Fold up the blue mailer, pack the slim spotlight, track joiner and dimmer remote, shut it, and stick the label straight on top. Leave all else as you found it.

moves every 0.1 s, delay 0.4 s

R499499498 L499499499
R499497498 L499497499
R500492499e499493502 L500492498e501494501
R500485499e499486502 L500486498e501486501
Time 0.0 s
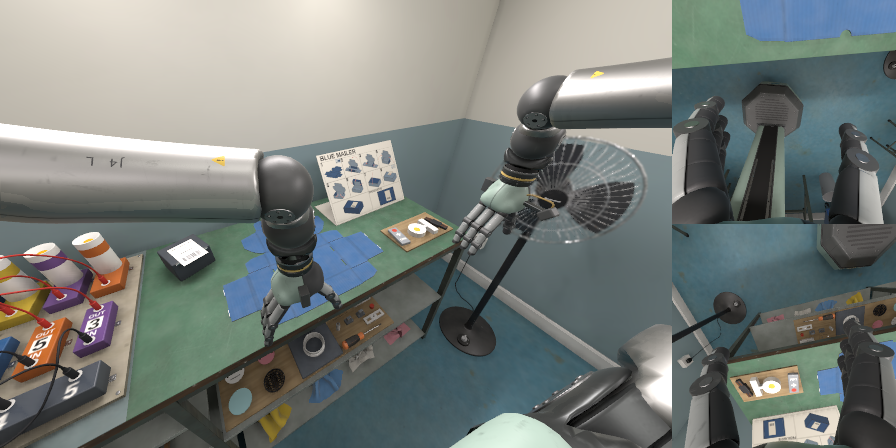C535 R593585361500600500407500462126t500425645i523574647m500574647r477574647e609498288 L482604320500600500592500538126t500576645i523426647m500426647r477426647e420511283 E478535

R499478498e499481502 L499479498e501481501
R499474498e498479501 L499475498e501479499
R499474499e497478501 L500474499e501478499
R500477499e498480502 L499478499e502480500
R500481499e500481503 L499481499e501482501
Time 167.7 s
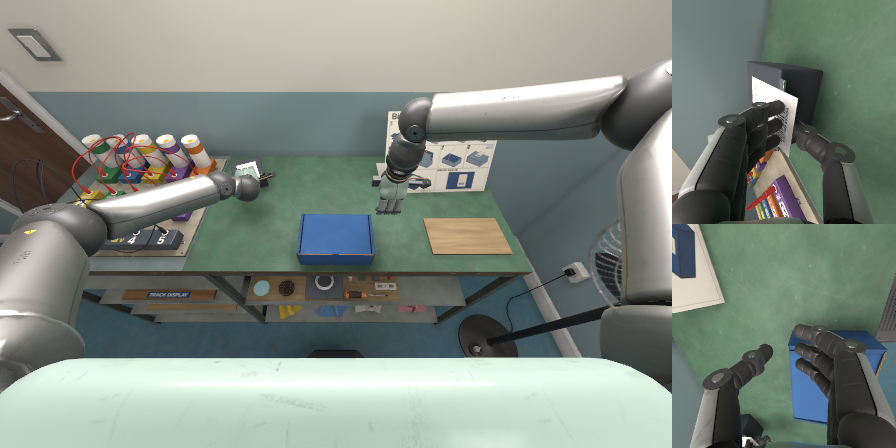C554 R538633369500598521499521402024t500478645i523520646m500520646r477520646e594533316 L415652411468557576522582448005t500513645i523491648m500490647r477489647e387577302 E500554

Lt500486492i500514495m500512495r500509496
Lt500487493
L501501498499500500500i500512495r500507497
hold
hold
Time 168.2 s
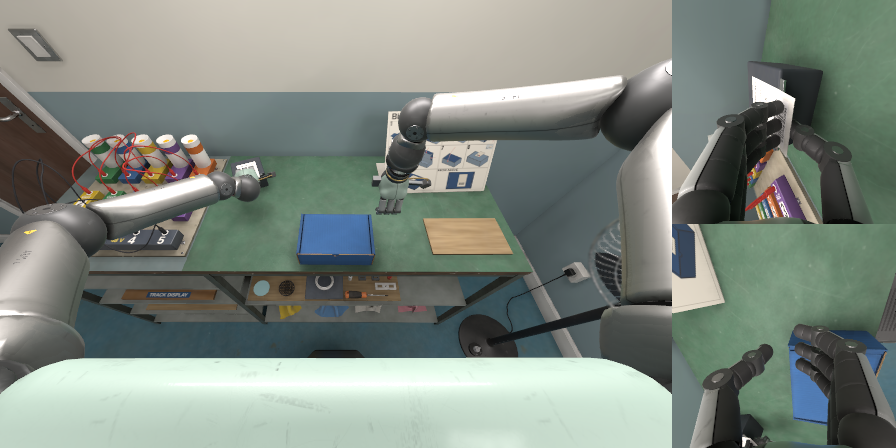C554 R538633369500598521499521402024t500478645i523520646m500520646r477520646e594533316 L414651411468557576522582448000t500509644i523492647m500491647r477491646e387577302 E500554

hold
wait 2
L500491501
L498481504
L497476507
L496474508
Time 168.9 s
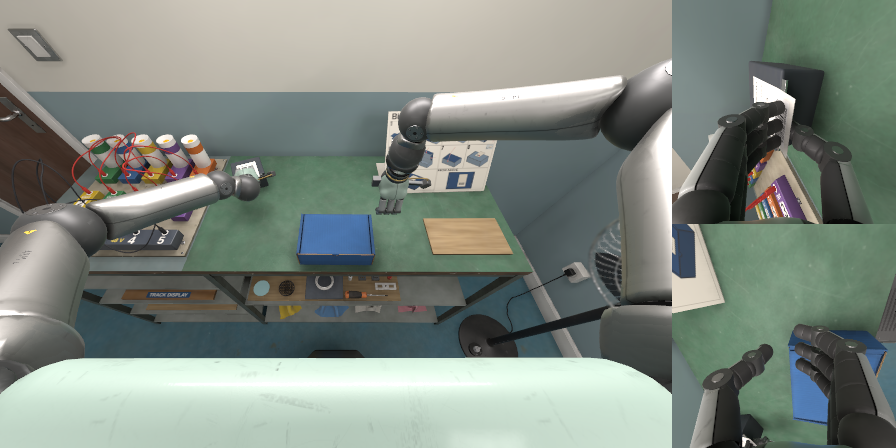C554 R538633369500598521499521402024t500478645i523520646m500520646r477520646e594533316 L414651411468557576523582448000t500508644i523492647m500492646r477491645e387577302 E500554

L496475510t500493497i500503499m500510496
L496476510i500501500e504490507
L496476510i500501500
L496475510m500512495r500501500
L496477509
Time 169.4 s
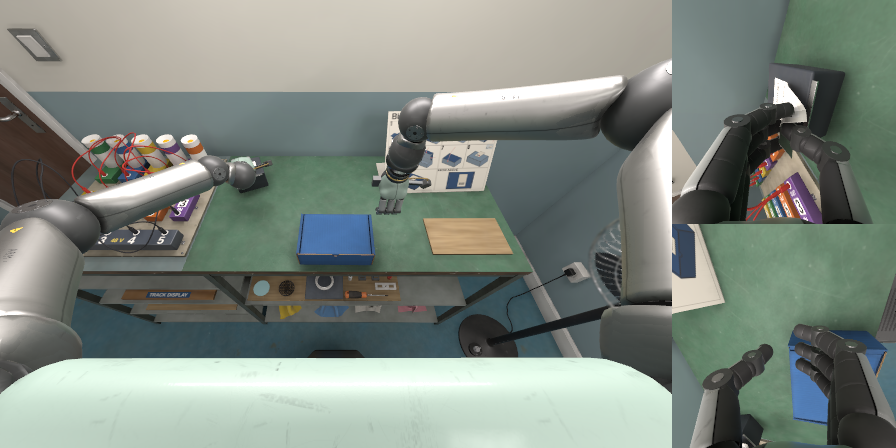C554 R538633369500598521499521402024t500478645i523520646m500520646r477520646e594533316 L412639416468558575523582447000t500504642i523502643m500492646r477497643e386574302 E500554

L498476507
L513477495501502500500
L528479481501504501500e498496499
L536485473502504501500m500513494e498498499
L539491471502505500500
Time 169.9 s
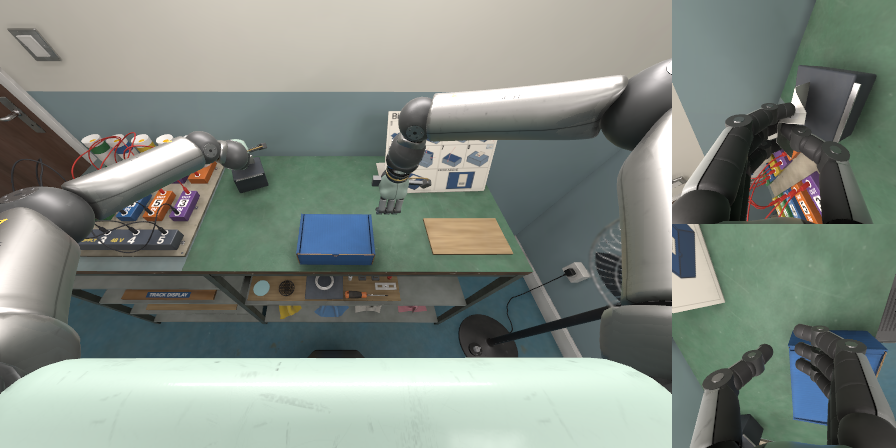C554 R538633369500598521499521402024t500478645i523520646m500520646r477520646e594533316 L410628421468558575523582447000t500505642i523503643m500492647r477498643e387570304 E500554

L539498470501505500500
L539500471502505501500
L540501471502505501500e507509503
L539500471501505500500t500494498e509510504
L539500471501505500500e511511505
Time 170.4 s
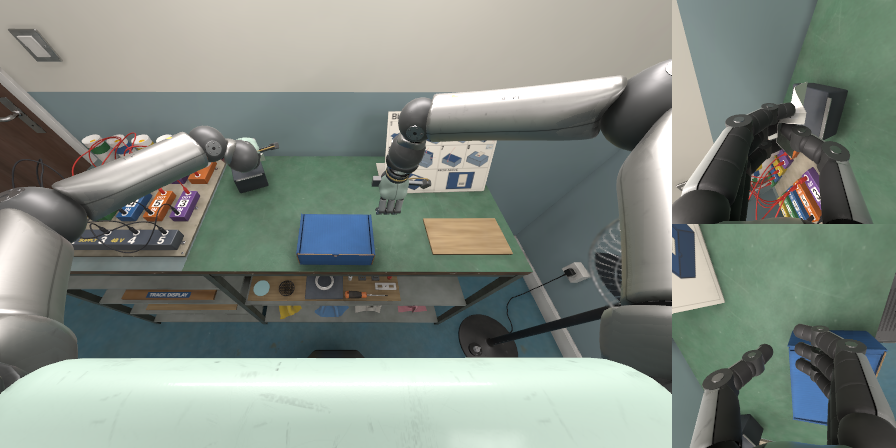C554 R538633369500598521499521402024t500478645i523520646m500520646r477520646e594533316 L429622409474556579518583447000t500505642i523503643m500492647r477498643e385570303 E500554

L540500470502505500500e514513505
L538501471502504500500e516518505
L538501472501504501500t500493497i500501500m500514494r500501500e520524506
L539500471501505501500e523528503
L538500471502505500500e524530499
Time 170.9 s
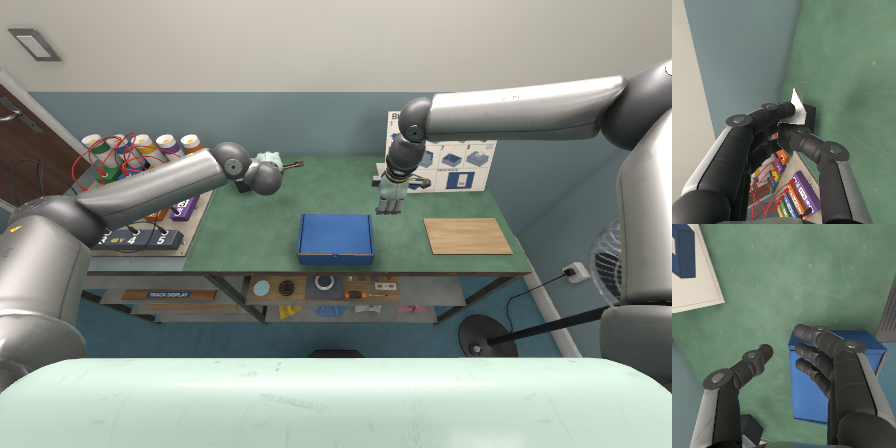C554 R538633369500598521499521402024t500478645i523520646m500520646r477520646e594533316 L451622393482553583512585449000t500505643i523503643m500492647r477498643e389576304 E500554

L539500470502505500500e527536496
L539500471502504500500i500501500m500515493r500501500e529535494
L538500471501504500500e528530494
L539500470501505501500e527524496
L539500471502505501500e527517498
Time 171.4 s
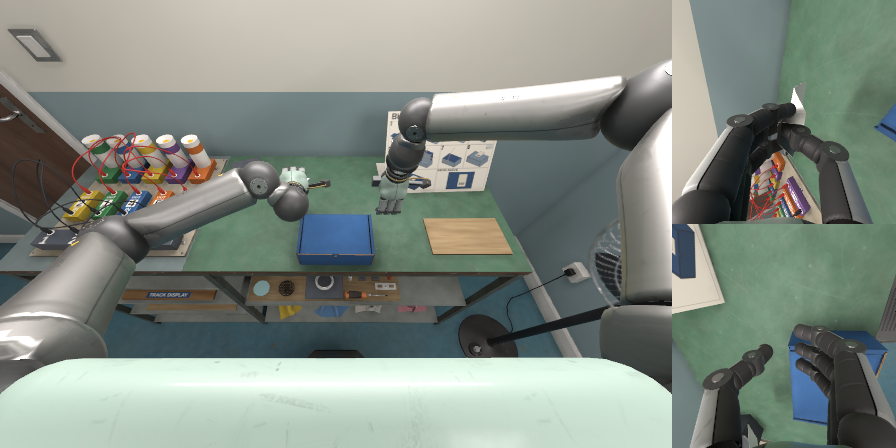C554 R538633369500598521499521402024t500478645i523520646m500520646r477520646e594533316 L472623378490551586507586450000t500505643i523504643m500492647r477499643e401593304 E500554

L539500471502505500500e528514500
L538500472502505500500e528511500
L535501473502504500500
L522500482501503500500
hold
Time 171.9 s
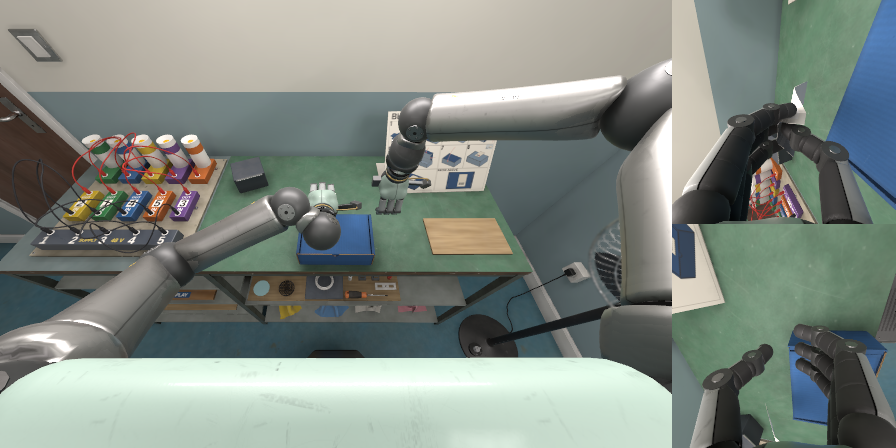C554 R538633369500598521499521402024t500478645i523520646m500520646r477520646e593533316 L495624362498548588502588452000t500505643i523504643m500492647r477499643e417607300 E500554

Lt500493498m500516493
hold
hold
L500499499i500501500m500517492r500501500
L500503495
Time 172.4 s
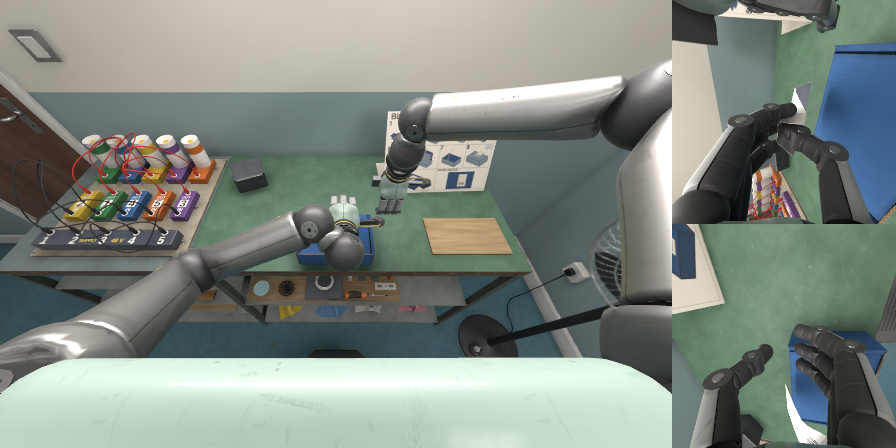C554 R538633369500598521499521402024t500478645i523520646m500520646r477520646e593533316 L503624356501547588500588453000t500505643i523504643m500492647r477499643e424610300 E500554

L498511488498500500500
L497518484497500500500
L498520483497500500500
R490500500 L498519483497500500500
R474503501 L499520483497500500500t500492497i500501500m500518491r500501500
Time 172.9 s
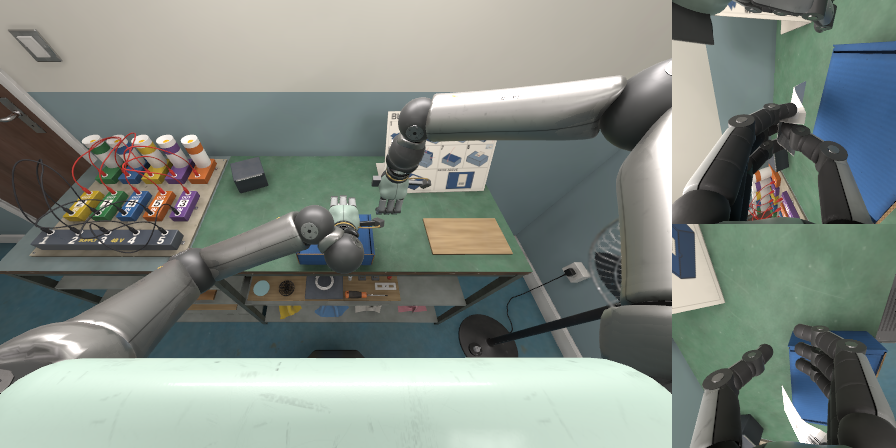C554 R538633369500598521499521402024t500478645i523520646m500520646r477520646e593533316 L503627354501548588500588452000t500505644i523505643m500492647r477500643e423611299 E500554

R461505502 L499520484497500500500
R456505502 L498520485497500500500
R457505502 L499516488i500501500m500519491
R459507500 L500507493499500500500r500501500
R462513497
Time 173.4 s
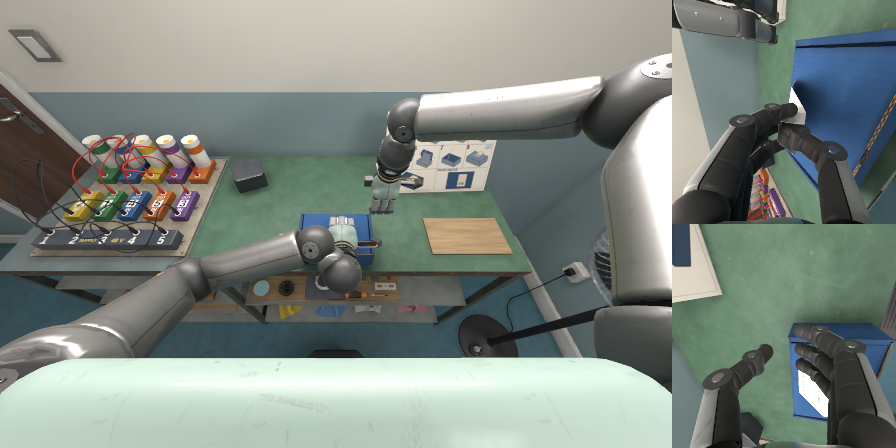C554 R526635370500598520499520402024t500478645i523520646m500520646r477520646e585534320 L502639344501553584499584447000t500505644i523506643m500492647r477501643e422613296 E500554

R466520493e469513506
R477523493
R490519496
R499512494
R501505488r500500501 Lt500490496i500501500m500520491
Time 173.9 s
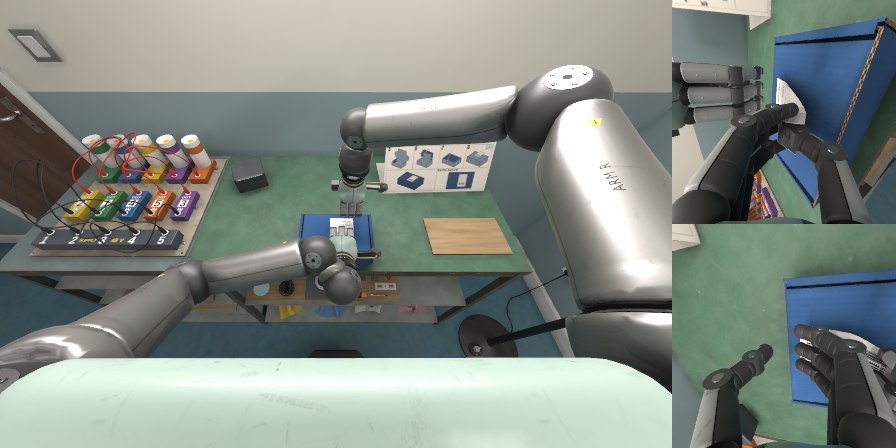C554 R507642370500598520499520402024t500478645i523520646m500520646r477520646e566540325 L503642342501555584500584445000t500505644i523506643m500492648r477501644e422614295 E500554

R501503486
Ri500503502m500503502r500503502
Ri500504502m500504502r500504502
Ri500504502r500505502 Li500501499m500520489r500501499
Ri500505502m500504502
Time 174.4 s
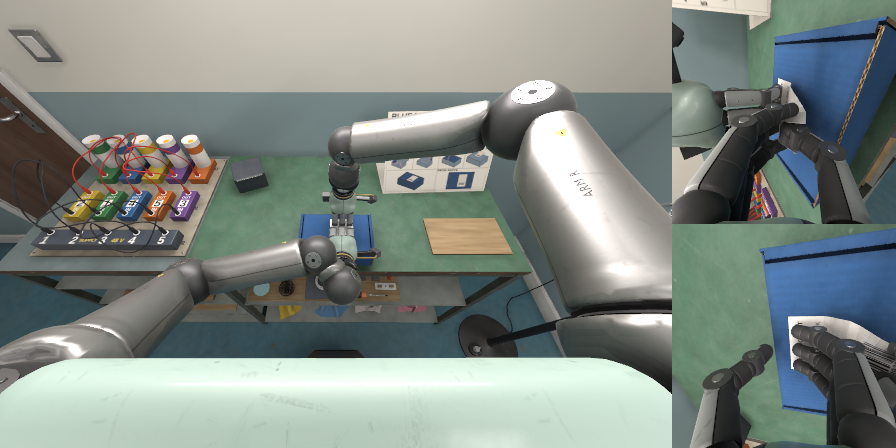C554 R504647366500598521499521402022t500478645i523517645m500517645r477517645e564543325 L502642342501555584500584445000t500505645i523507643m500493648r477501643e422614295 E500554

R502503498m500505502r500505502 Lt500495498m500511495r500501500
R502505498i500505502 Lt500501500i500499501m500500501r500499501
Ri500505502r500506502 Lm500499500
Ri500506502m500505502 Lt500501500i500498501r500498500
Rm500506502 Lt500501500i500498500m500499499r500498500
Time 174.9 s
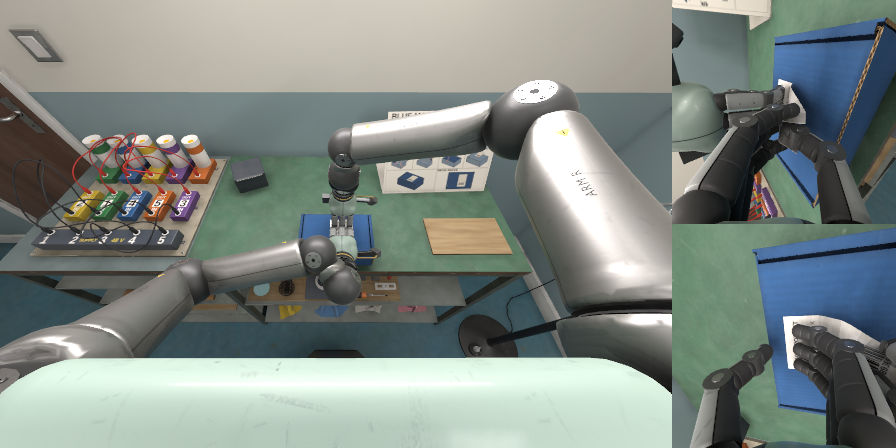C554 R504646366500598521499521402022t500478645i523518646m500518646r477518646e565543326 L503642342501555584500584445000t500505645i523508642m500492648r477502643e422614296 E500554

Rr500507502 Lt500502500i500497500r500497500
Ri500507502 Lt500506500i500494501m500495500r500494501
Rm500507502 Lt500511500i500485502m500494499r500489502
Ri500507502r500508502 L500500497t500515499i500485502m500492499r500485502
Ri500508502r500508501 L500500491t500516499i500484502m500494499r500487502
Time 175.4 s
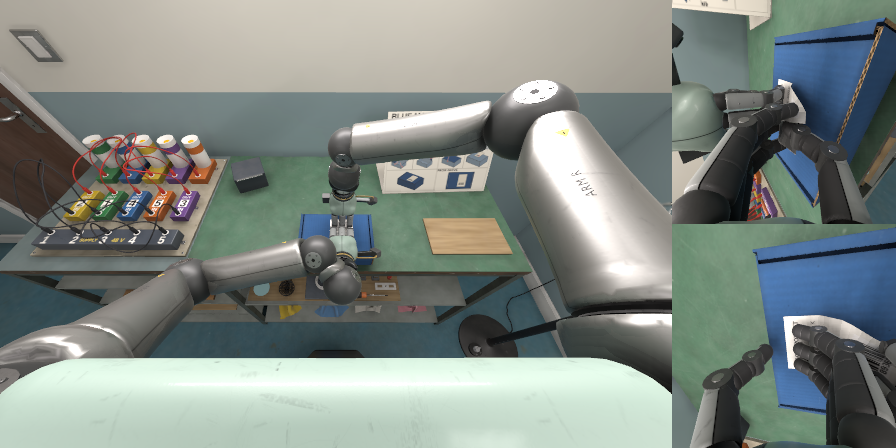C554 R504646366500598521499521402023t500478645i523518646m500518646r477518646e565543326 L503642342501555584500584445000t500506645i523505643m500490648r477500643e422614296 E500554

Rm500507502 L500500486t500513499i500488502e501508491
L499500485t500503500e501509490
L500500486t500497501
Rr500506502 L500500486i500498500
Rm500507502 L493498490499503501500t500496500
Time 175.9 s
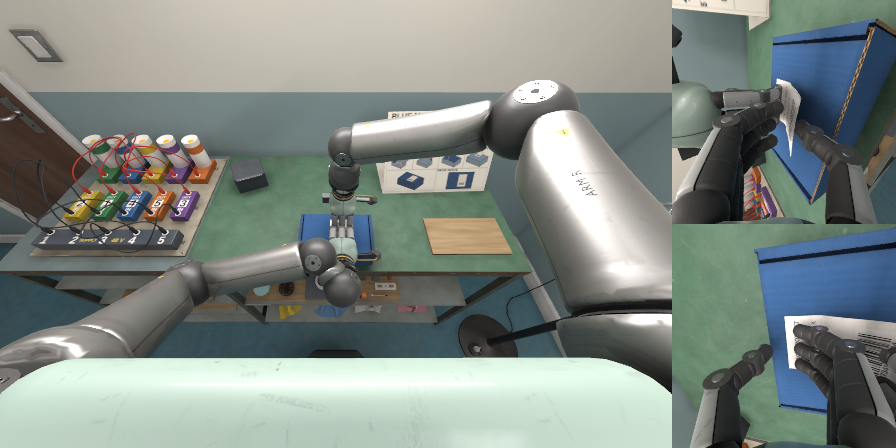C554 R504646366500598521499521402024t500478645i523519646m500520646r477521646e565543326 L503643339501555584499584445023t500524644i523487646m500482647r477484646e422616293 E500554

Rr500505502 L479494497496510501500i500499500
Ri500508502 L469492503494515502500
L467492506494516502500t500499500e446462512
L477494505495514501500e457445528
Rr500504502 L489497503496509501500e474441536
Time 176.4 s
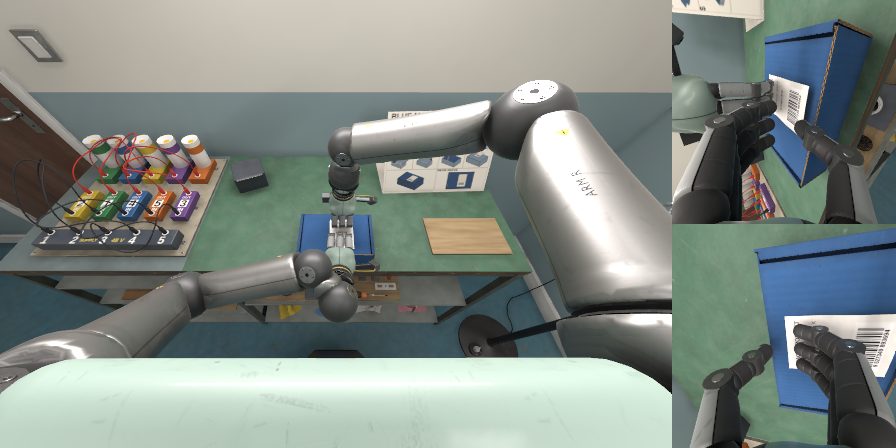C554 R504646366500598521499521402024t500478645i523520646m500520646r477521646e564543326 L498642334506557582495582443021t500521645i523483646m500482647r477483646e415617290 E500554

R502506497 L493500503497505501500e489441535
Rm500507502 L496502501497504501500e497438534
L498502500497504500500e502431532
Rr500504502 L492502502498503501500e504424528
L488502504498503502500e501434516
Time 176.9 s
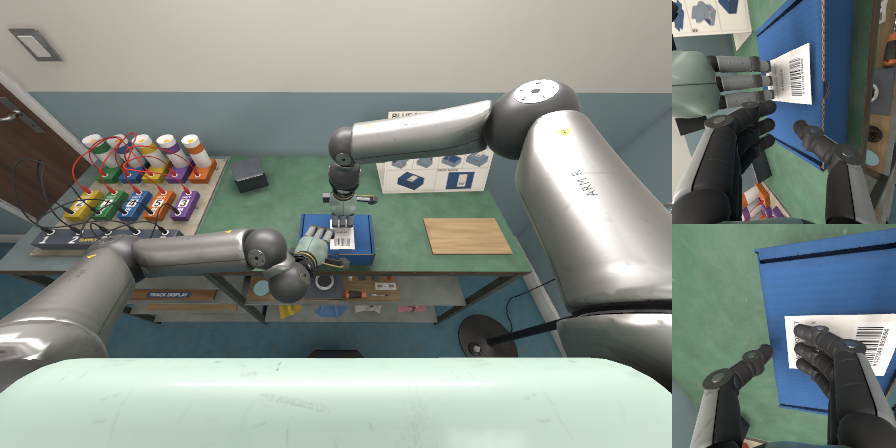C554 R504646366500598521499521402024t500478645i523520646m500520647r477521646e565543326 L488640336521563574481577439021t500520645i523482646m500482647r477483646e397590303 E500554

L489501504497503501500e496451505
Rr500503502 L491501503497504501500e493465498
L486502508496507501500e479470487
Rm500507502 L481505513495511501500e463482475
L482506512497510500500e464497474
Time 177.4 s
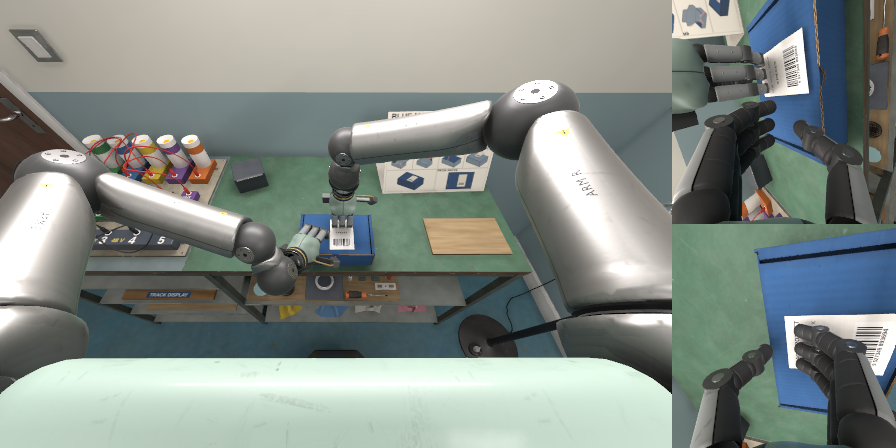C554 R504646366500598521499521402024t500478645i523520646m500520647r477521647e565543326 L483641338525566571477575438021t500520645i523482646m500482647r477483646e397556314 E500554

L491508505499505500500e479512484
L499511501e493516494
L502511500e496516497
Ri500506503 L502508500e497512498
L500504499
